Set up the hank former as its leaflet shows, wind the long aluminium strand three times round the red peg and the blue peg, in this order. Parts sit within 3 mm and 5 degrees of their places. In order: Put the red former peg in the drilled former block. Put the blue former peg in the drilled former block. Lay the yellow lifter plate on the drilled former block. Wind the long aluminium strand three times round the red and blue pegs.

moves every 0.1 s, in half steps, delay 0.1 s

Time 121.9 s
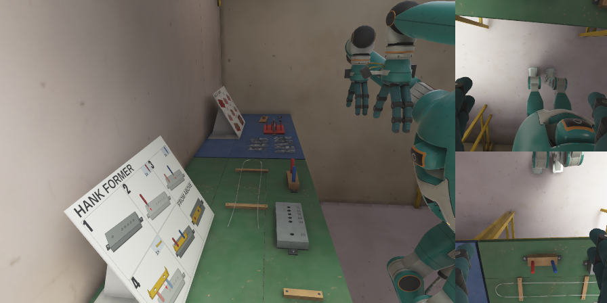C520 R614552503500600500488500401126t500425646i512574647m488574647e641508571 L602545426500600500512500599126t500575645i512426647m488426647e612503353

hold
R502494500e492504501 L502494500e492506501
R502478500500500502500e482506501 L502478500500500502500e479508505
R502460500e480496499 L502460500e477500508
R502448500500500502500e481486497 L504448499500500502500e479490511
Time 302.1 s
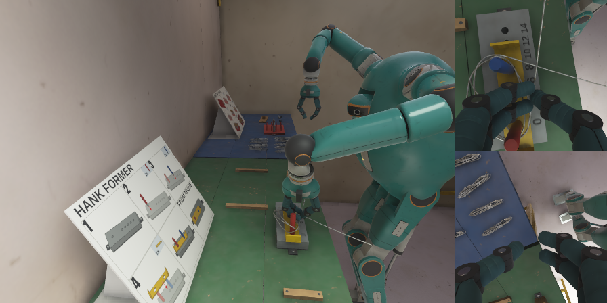C520 R597578585500600499588499452016t500483645i512516647m488516647e632485641 L547607419513592537595500468000t500507645i512496644m488495644e610531388

hold
L500500500
hold
L501500498500502500500
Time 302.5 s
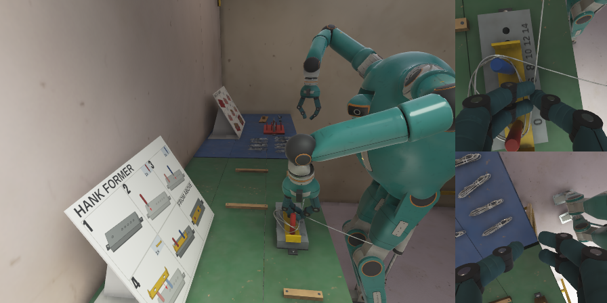C520 R597578585500600499588499452016t500483645i512516647m488516647e632485641 L547607419512592537595500468000t500507645i512496644m488496644e611531388

L503498497500508500500
L504498495500514500500
L502498494500518500500
L502498494500520500500
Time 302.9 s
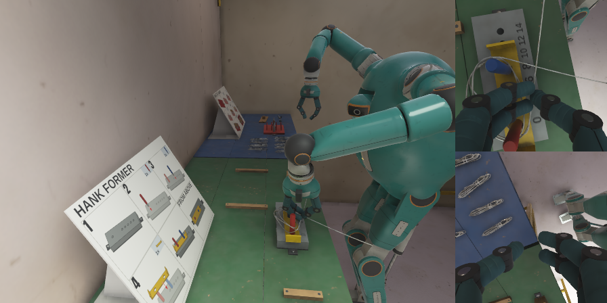C520 R597578585500600499588499452016t500483645i512516647m488516647e632485641 L548607419515592536592500461000t500507645i512496644m488495644e610531388

L502498494498520499500
L504500493498520499500
L502498491499522502500
L502498494499518502500
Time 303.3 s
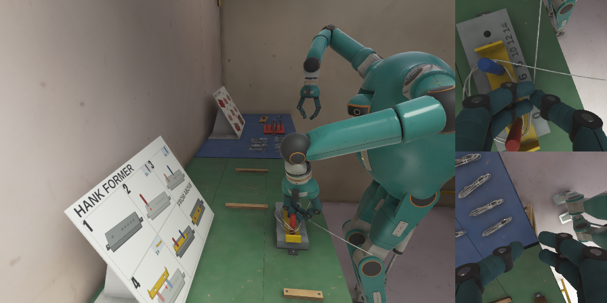C520 R597578585500600499588499452016t500483645i512516647m488516647e632485641 L549607417520592532585500447000t500507645i512496644m488495644e608532389

hold
hold
hold
hold
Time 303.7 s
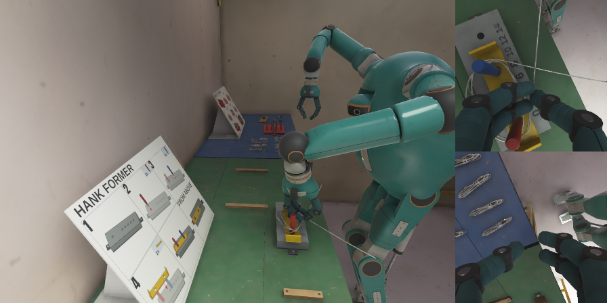C520 R597578585500600499588499452016t500483645i512516647m488516647e632485641 L549607416522593531582500442000t500507645i512496644m488495644e608532389

Lt500511501i500487503m500488503
Lt500513501i500485503m500486503
Lt500513501i500484503m500485503
Lt500504500i500495501m500495501
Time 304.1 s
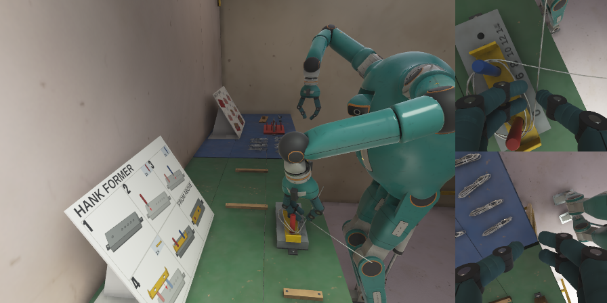C520 R597578585500600499588499452016t500483645i512516647m488516647e632485641 L549607416522593531582500442014t500516645i512485646m488486646e608532389

Lt500499500i500501500m500501500
Lt500497500
hold
hold
hold
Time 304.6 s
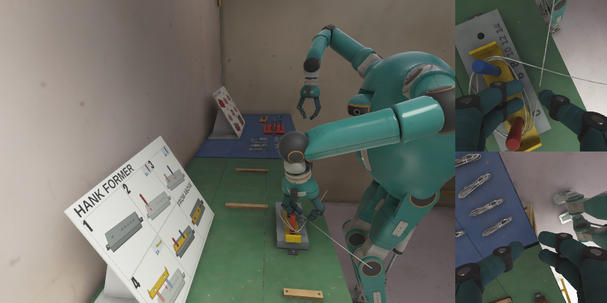C520 R597578585500600499588499452016t500483645i512516647m488516647e632485641 L549607416522593531582500442015t500517646i512484647m488485647e608532389

hold
L504496495
L508492494
L508486494
L507480495
L504468495
